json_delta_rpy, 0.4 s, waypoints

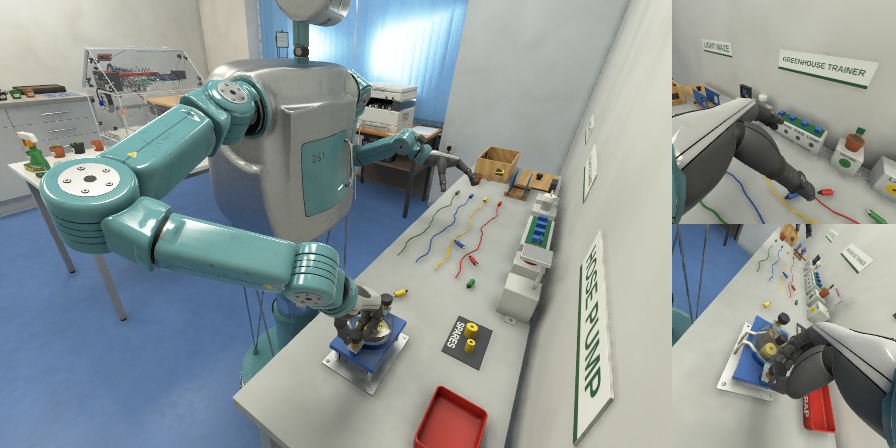R 392 -288 110, 0 -1 -100, 35 94 -1, 19, tips 16 30 124, 24 65 125, 5 64 125. L 396 343 202, 66 -40 -63, -59 -80 -11, 96, tips 15 12 123, 21 -106 124, 4 -106 125. Base. Camera 572 -658 575, -46 74 -49, 83 55 4

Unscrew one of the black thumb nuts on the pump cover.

{"right": {"position": {"x": -0.2, "y": 1.5, "z": 0.1}, "rotation": {"roll": 0.2, "pitch": -0.1, "yaw": 50.8}, "grip": 0.05, "thumb": {"thumb_x": -0.1, "thumb_y": 13.1, "thumb_z": -3.9}, "index": {"index_x": -1.2, "index_y": -7.3, "index_z": -1.8}, "middle": {"middle_x": 0.4, "middle_y": -5.3, "middle_z": -2.0}}, "left": {"position": {"x": 0.0, "y": -0.1, "z": 0.0}}}
